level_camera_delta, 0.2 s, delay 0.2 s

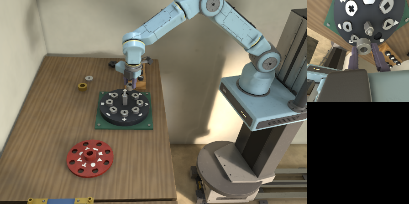R -37 722 943, 1 100 0, -85 0 53, 30. Camera 880, 5 65 76, 100 -7 0

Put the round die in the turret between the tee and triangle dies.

R468527554501591501470
